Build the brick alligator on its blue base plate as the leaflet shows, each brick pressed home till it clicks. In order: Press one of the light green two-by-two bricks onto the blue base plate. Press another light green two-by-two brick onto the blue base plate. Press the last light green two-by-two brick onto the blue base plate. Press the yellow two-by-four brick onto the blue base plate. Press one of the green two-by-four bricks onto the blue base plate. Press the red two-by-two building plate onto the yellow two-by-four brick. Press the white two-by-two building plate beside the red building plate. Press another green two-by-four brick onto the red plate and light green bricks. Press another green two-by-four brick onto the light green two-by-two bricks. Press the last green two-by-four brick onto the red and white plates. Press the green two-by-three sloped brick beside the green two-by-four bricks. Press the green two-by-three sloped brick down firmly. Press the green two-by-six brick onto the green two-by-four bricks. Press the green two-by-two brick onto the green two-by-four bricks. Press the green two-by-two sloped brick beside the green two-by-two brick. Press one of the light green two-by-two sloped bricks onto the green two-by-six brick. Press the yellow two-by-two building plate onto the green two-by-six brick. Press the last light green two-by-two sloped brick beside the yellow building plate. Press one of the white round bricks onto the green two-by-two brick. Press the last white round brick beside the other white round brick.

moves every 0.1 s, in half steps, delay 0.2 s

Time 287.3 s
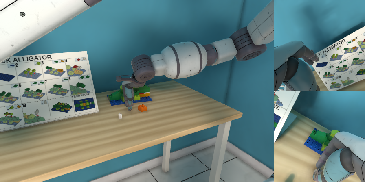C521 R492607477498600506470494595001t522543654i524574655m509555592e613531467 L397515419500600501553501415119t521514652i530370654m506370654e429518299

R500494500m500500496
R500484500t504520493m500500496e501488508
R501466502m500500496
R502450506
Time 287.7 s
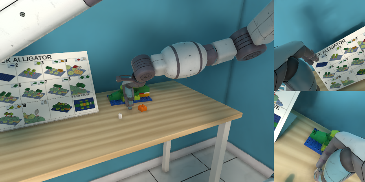C521 R492607477498600506470494595000t520544653i524573654m509554587e613531467 L397515419500600501553501415119t521514652i530370654m506370654e429518299

R509436522m500500496
R516428543e523460530
R524432566i503481493m500500496e532452534
R531448582e540454531
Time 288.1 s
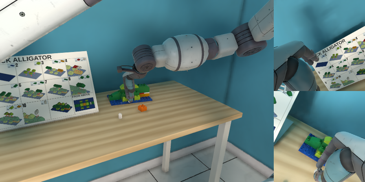C521 R493596480498600506470494595000t521544653i524573654m509554582e615528470 L397515419500600501553501415119t521514652i530370654m506370654e429518299

R534462590m500501498e542462526
R535472594e541464522
R534480596
R534486596
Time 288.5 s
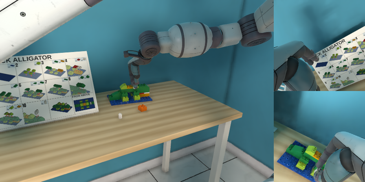C521 R500586497498600506470494595000t521544653i524573654m509555579e622518476 L397515419500600501553501415119t521514652i530370654m506370654e429518299

R532498584
R529508568
R516518543e511492503
R506524519
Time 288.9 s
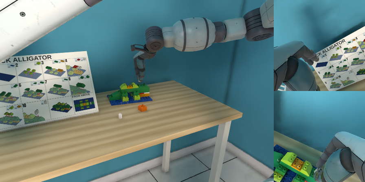C521 R506584515499600505470495595000t521544653i524573654m509555579e629513479 L397515419500600501553501415119t521514652i530370654m506370654e429518299

R502520506
R500510500
hold
hold
